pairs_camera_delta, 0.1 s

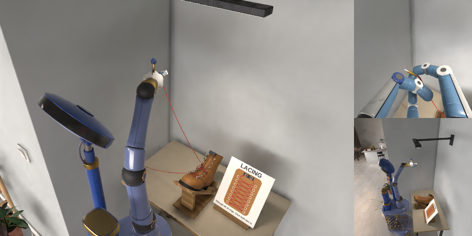R -91 -201 1354, 12 -39 91, 82 55 14, 14, tips 0 26 97, 8 4 135, -9 4 133. Base. Camera 2174, 2 -82 -57

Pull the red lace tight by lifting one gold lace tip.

position x=-1 y=-6 z=-6 rotation rx=+2.3 ry=+0.1 rz=+0.1 grip=-14 thumb thumb_x=+0 thumb_y=+0 thumb_z=+0 index index_x=-3 index_y=+0 index_z=-2 middle middle_x=+4 middle_y=-1 middle_z=-2 | base forward=+0 left=+0 turn_left=+0.0
